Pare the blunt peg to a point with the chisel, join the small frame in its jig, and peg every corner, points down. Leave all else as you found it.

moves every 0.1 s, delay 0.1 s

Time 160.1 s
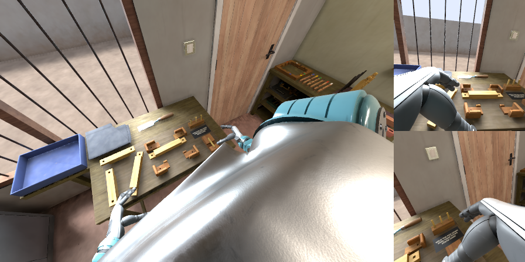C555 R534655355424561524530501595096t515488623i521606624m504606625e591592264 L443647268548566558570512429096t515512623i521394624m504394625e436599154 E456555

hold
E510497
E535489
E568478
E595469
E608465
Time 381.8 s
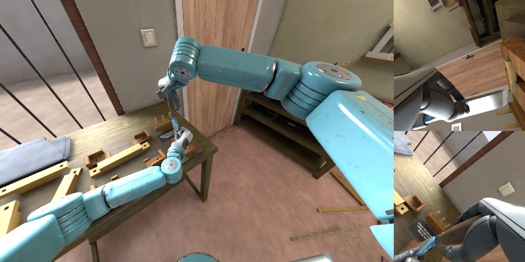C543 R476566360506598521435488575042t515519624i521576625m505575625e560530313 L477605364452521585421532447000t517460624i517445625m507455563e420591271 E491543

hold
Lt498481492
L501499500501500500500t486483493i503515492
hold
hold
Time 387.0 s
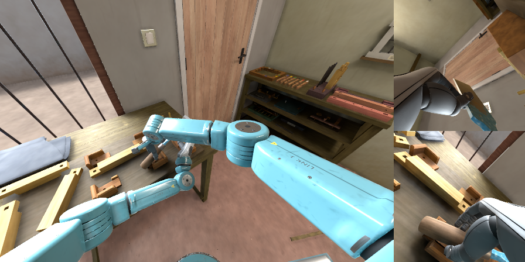C543 R449623343504599487439513578038t515521624i521573625m504575625e530560305 L477603361438483577425540448000t536448619i518454622m507455563e433596270 E491543

Rt500504500i500495500m500496500
Rt500504500i500495500m500496501
Rt500499500i500501500m500496501
Ri500501500m500495500
Rm500494500
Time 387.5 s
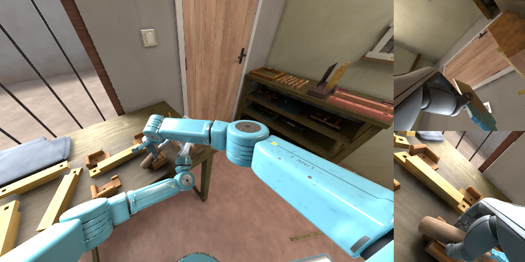C543 R449623343504599487439513578032t515523625i521570626m504569626e530560305 L477603361438483577425540448000t536448619i518454622m507455563e433596270 E491543

Rt500506499i500496499m500498499
Rt501511498i500493499m500498499
Rt501513497i500492498m501497498
Rm501496498
Rt501511498
hold
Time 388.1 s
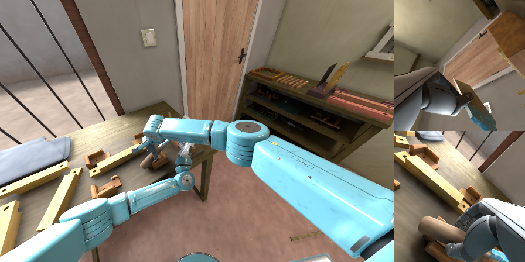C543 R449623343504599487439513578029t515524624i521568625m504568625e530560305 L477603361438483577425540448000t536448619i518454622m507455563e433596270 E491543

Rm500496499
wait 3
R498496499 Lt483493498i502509495
R496492498 Lt482494499i501508496
R495487498 Lt482495499i501507497
R494484497 Li501506497
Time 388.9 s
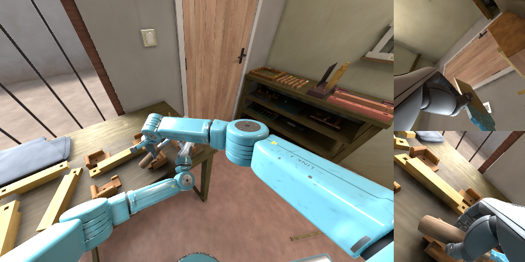C543 R448621343504599487439513578029t515524624i521568625m504568625e529559305 L477603361438483577425540448000t535449619i518454622m507455563e433596270 E491543

R493479498e495486501 Lt483495499
R493476498 Lt483495499
R494473499 Lt483496499
R495471500
R497470502t502514497i499493499
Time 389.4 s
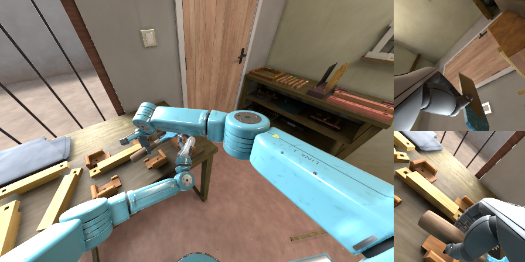C543 R445609342504599487439512578029t515524625i521568625m504568625e527553305 L477603361438483577424540448000t534449620i517452623m507455563e433596270 E491543

R498470504t502516496m500495498
R500471505t503517496i499491498
R502471506i500490498
R504473507
R505475508t502516496
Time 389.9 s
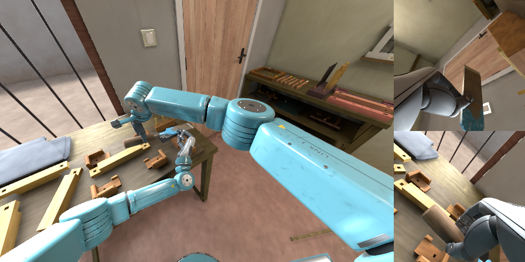C543 R444594344504599487439512578028t515525624i521568625m504568625e526546306 L477603361438483577424539448000t533451620i517448624m507455563e433596270 E491543

R505479507
R505483506
R505488505 Lt487494498
R505491504e501492502
R503495503e503494500
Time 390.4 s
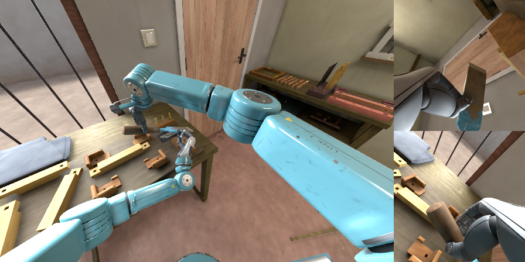C543 R447585347504599487439513578028t516525624i522569626m504568625e527541306 L478603361438483577424539448000t531452621i516445625m507455563e433596270 E491543

Lt488493498
hold
hold
R502497501i499488497
R503492502t501516496e502491500
R505487505e502487500
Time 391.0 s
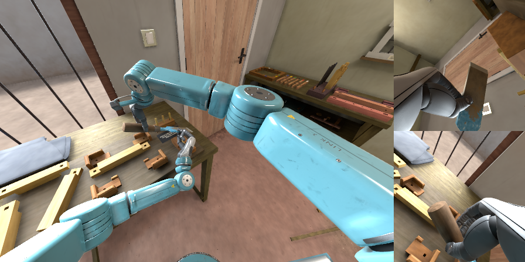C543 R447583348504599487439513578027t516525624i522569626m504567625e527539306 L478603361438483577424539448000t530453621i516445625m507455563e433596270 E491543

R507485508m500496499e502488500
R510483511e504490501
R513482512e505491502 Lt490492498
R515481514e505491502
R517482515e506491502
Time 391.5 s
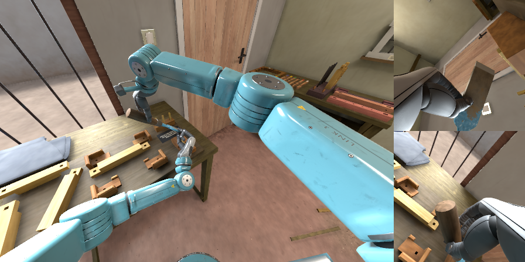C543 R452575353504599487439513578027t515526624i522569626m504566625e529533307 L478603361438483577424539448000t530454622i516443626m507455563e433596270 E491543

R518485516e506492502
R520486517t502516496i498487496m500499500 Lt492490496
R521488518
R522491518
R522494517 Lt494487495i503518493
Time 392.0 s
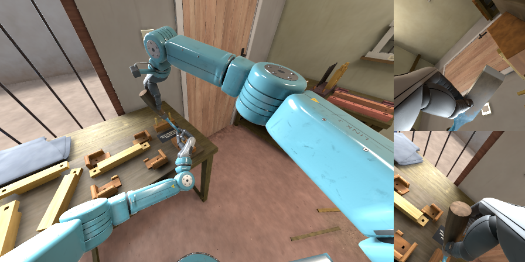C543 R461567362503599487439512578026t516526624i521569625m504565625e533529308 L478603361438483577424539448000t528457623i516442626m507455563e433596270 E491543

R521496516
R517498513t500515496m500498499 Lt497485494
R515500511 L499497500501500500500
R512501508
R509502506
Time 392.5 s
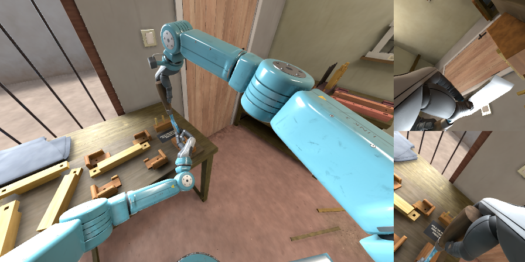C543 R470564369503599487439512578026t518526624i520569625m504564624e536528309 L478604361438483577424539448000t525460624i516441626m507455563e433596270 E491543

R505502503t498516495 Li503517494
hold
hold
hold
L499499500t499487495i501513495
Lt500495499i500505499
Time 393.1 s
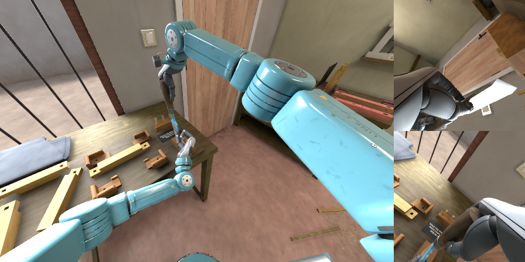C543 R472564371503599487439512579025t517527624i520570625m504564624e536528309 L478603361438483577424539448000t525461624i516441626m507455563e433596270 E491543

Rt497515496 Lt500501500i500499500
Lt500501500
Lt500501500i500498500
L500500500t500501500i500498500
Lt498505499i499495499m500500502
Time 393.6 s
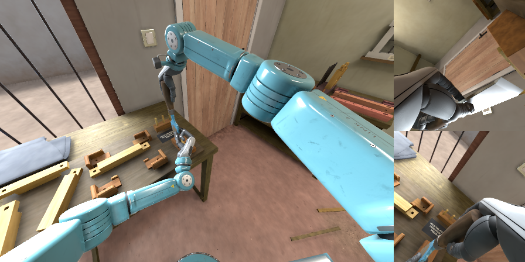C543 R472565371504599487439513578026t514526624i520569625m504565625e536529309 L477603361438482577424539448002t525464625i516438627m507455563e433596270 E491543

Lt494509499i499493498m500499504
Rt502515496i500486497m500497499 Lt493507500m500501506
Lt494504500m499501504
Lt496501500m499503505
Li500501500m500501504
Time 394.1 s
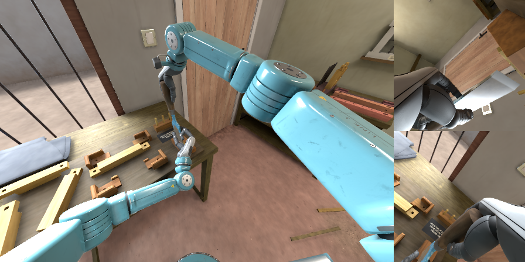C543 R472565371504599487439513578025t513526624i521569625m504565625e536529309 L477603361438482577424539448013t517471624i515431625m506456569e433596270 E491543

Li500502500m500501504
Li500503500
L501500499i500503500m500499502
Rt503515496 L502500497t499500500i500503500
L504500495i500503500
L506500492i500503500e501500500
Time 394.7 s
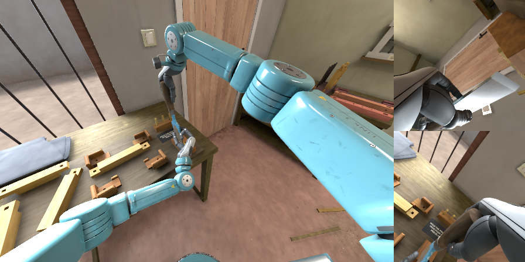C543 R472565370504599487439513578025t513526624i521569626m504565625e536529309 L478603360438482577424539448012t516471624i515432625m506457574e433596270 E491543

L508500489i500503500
R501498500501502501500 L510500488498500500500
R502497501502504502500 L510502489496500499500i500501500
R503495502503507503500 L508505493492501499500i500499500
R503493502504510505500 L507509498488501500500
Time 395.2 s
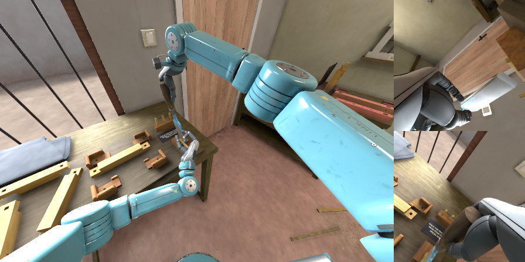C543 R472565371502599489441511580025t514526624i521569626m504564624e539529310 L482604355438485577424538447010t515471624i515436625m506456574e434597269 E491543

R504493502505514506500t504515496 L504511502485501500500
R504494502506517506500e521497503 L504512504482502499500
R504495502505518504500e512494501 L504512505481502499500
R502496501503519503500e504494499 L504512505481502498500
R502497500501519502500e498494498 L504512505481502498500
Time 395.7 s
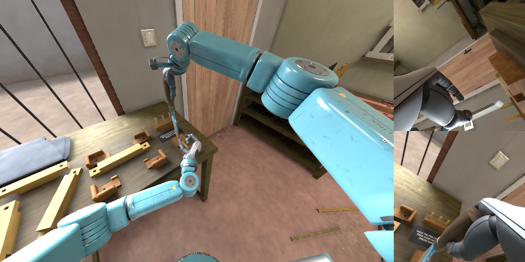C543 R474563372492600498463498593025t515526624i521569626m504564624e548528312 L484610356440508580423523440011t515471624i515435625m506456574e432598268 E491543

R501498500500520501500 L504513505481502499500
R501499499500520501500 L504512505482502499500
R501500499500520501500 L503511505483501499500
R501500500500519501500 L503508504487501499500
R501499500500520501500 L502505503492501499500
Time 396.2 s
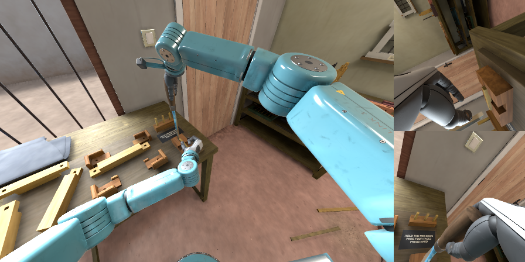C543 R474563373489599503498497600025t516526624i521569626m504564624e544526311 L487618359443534574422504438011t515471624i515435625m506456574e433595271 E491543

R501499499501520500500 L501503501496501499500
R501499499501520500500
R502500500500520501500
R502500500500520501500
R501500499500519500500
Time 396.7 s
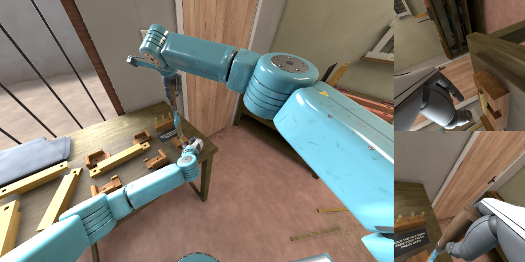C543 R475563373489599507534497594025t516526624i521569626m504564624e534526308 L487620360444541572421500439011t515471624i515435625m506456574e434594272 E491543

R501499499501519500500
R501499499501520501500
R501499500501520501500
R501499499500516501500
R501499498500509500500
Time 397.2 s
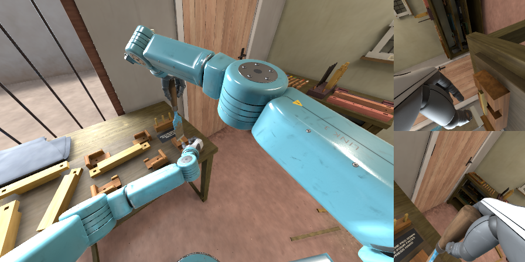C543 R476564373491599511565497576025t516526624i521569626m504564624e519527301 L487620360444541572421501439011t515471624i515435625m506456574e434594272 E491543

Rt501515496i499486496m500499500
hold
R501499500
hold
hold
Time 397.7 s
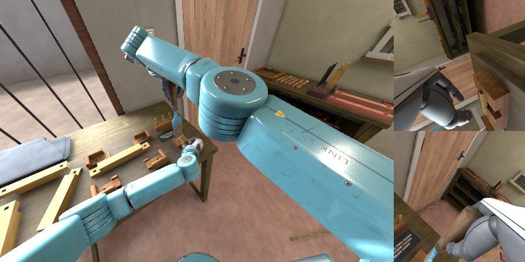C543 R476564373492599512570497571025t515526624i521569626m504564625e512528296 L487620360444541572421501439011t515471624i515435625m506456574e434594272 E491543

hold
R501501501 L498503502
R501503501 L496507504
R501505502 L495512507499499501500
R501505502 L495514508
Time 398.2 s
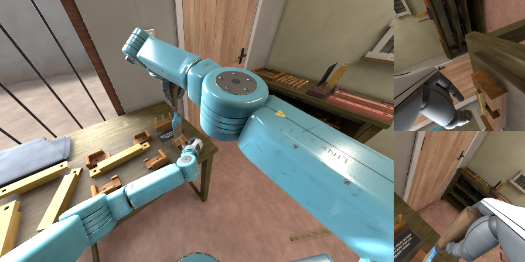C543 R476565373492599512570497571025t515526624i521569626m504564625e513528297 L486621361444541572421501439011t515471624i515435625m506456574e434594272 E491543

R501505501 L495515507
R501504501 L496516505
R503502499 L498513503
R506501494 L499509501
R511502490 L500505501
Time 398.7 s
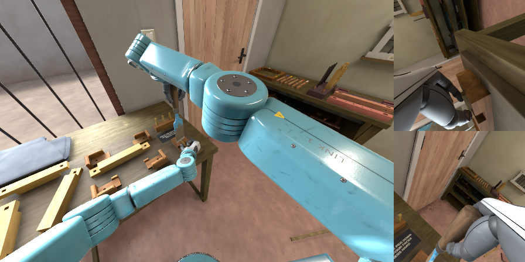C543 R477568374492599512570497571025t515526624i521569626m504564625e515530298 L484629364443541571422499438011t515471624i515435625m506456574e436595272 E491543

R514503487 L500502500
R514504486
R514505486
R513506487
R511507489 L500500501
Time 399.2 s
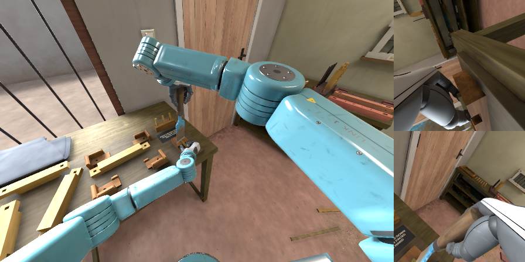C543 R483568368492599513570496571025t515526624i521569625m504564625e533529308 L484630364443541571422499438011t515471624i515435625m506456574e436595272 E491543

R507507492
R504506495
hold
R500505500
hold
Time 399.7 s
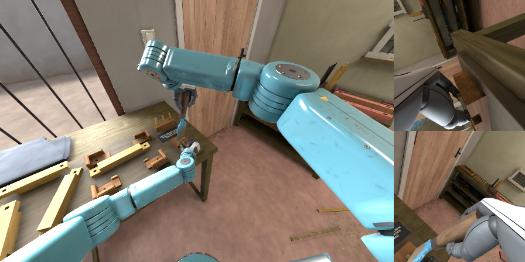C543 R487569364492599513570496571025t514526624i521569625m504564625e540530310 L484630364443541571422499438011t515471624i515435625m506456574e436595272 E491543

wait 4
Rt503515497i499486496m501498499 L500501501
hold
hold
hold
Rt504519494i499484495m500497498 L500501501t500496500i500504500
Rt504520494 L500502501
Lt500496500i500504500
Rt503520494i500483495m500497499 L499503500t500496500i501505500
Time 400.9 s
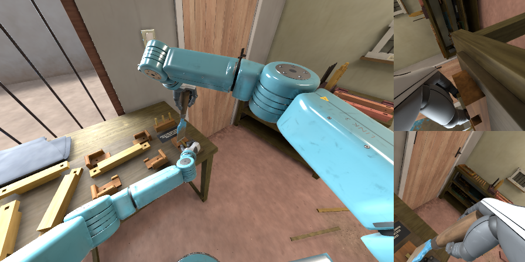C543 R487569364492599513570497571025t516526624i520569625m504564624e540530311 L484630364443541571422499438007t515469624i515437625m506456574e436595272 E491543

R498505500499502500500 L499503500t500496500i501505500e498498502
R497506499499504500500 L499503500t500496500i501506500
R496508499499505500500 Lt500496499i501507498
R496510500499505499500 Lt501488496i502515495m500500497
R496512501499504499500 Lt502482493i504521492
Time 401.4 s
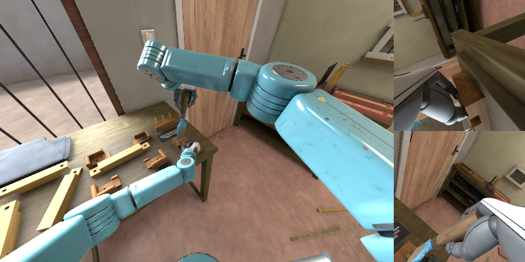C543 R487570364492599513574497567025t516527624i521569625m504564624e538530310 L484630365443541572422500438001t515465624i515440626m506456574e436594273 E491543

R496515501 Li503518493m500500497
R497518502499501500500t502520494i499485496e495506500 Lt502483493i503519492m500500497
R497520502e497507500 L500504500m500500497
R496521502e496509500 Lt502484494m500500497
R496524503e497511500 Li504518493m500500497
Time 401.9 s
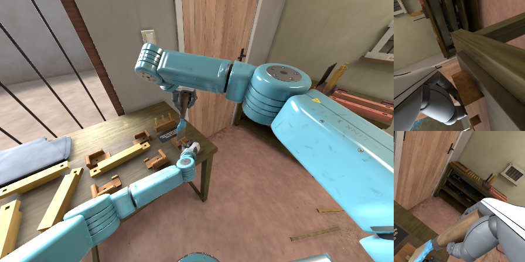C543 R486571364493599515577496564024t514527623i521568625m504564624e536530310 L484631365443541572422500438000t515462623i516443625m507456570e436595273 E491543

R495525503e495512500
R495527503e495512500 Lt502485494i503517493m500500497
Lt500488496i500515494m500500497
Lm500500497
Lt501487495i503516494m500499498
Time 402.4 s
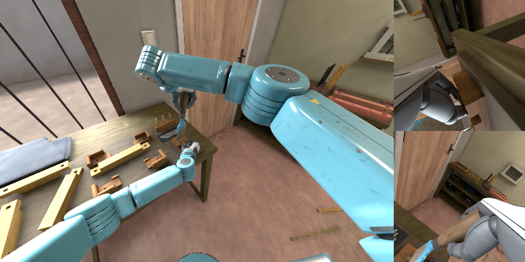C543 R486571365492598516577495564024t513527623i521568625m504564624e535531310 L483631365443540572422500438000t515462623i516442625m507456565e436595274 E491543

Lm500499498
hold
R496522502
R498514501 Lt501488496i502515494
R499510499498501500500
R500508497500504501500 L500504501
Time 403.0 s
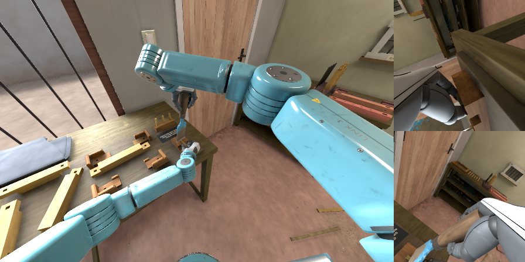C543 R486571364493599515577496564024t514527623i521568625m504564624e536530310 L484631365443541572422500438000t515462624i516443625m507455562e436594273 E491543

R501507495502506502500 L500504500
R502505494503506502500e504499501 Lt502486495
R505506492504505503500e510497503
R509510486507504506500e523498506
R514513481509503508500e531498507
